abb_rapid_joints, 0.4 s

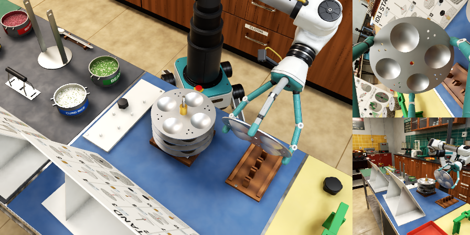R joints 115 10 -116 63 -125 91 101, 824 -194 205, 57 -69 -44, -29 33 -90, 162, tips 0 -86 200, 75 45 200, -75 45 200. Torso joints 283. Base. Camera 1222 -485 879, -59 17 -79, 28 96 0
MoveAbsJ [114.9,9.8,-116.5,62.5,-125.2,90.7,101.0], vmax, fine, tool0;
g_MoveTo 161.6;
Set_thumb [0.0,-86.4,200.2];
Set_index [75.0,45.1,199.7];
Set_middle [-75.1,45.2,200.0];
Set_torso [283.5];
Set_base [0.0,0.0,0.0];

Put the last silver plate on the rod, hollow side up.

MoveAbsJ [118.3,21.8,-108.3,67.3,-110.9,91.2,90.5], vmax, fine, tool0;
g_MoveTo 146.6;
Set_thumb [0.0,-51.4,204.2];
Set_index [24.0,16.1,202.7];
Set_middle [-24.7,16.4,203.5];
Set_base [0.0,-0.1,0.0];
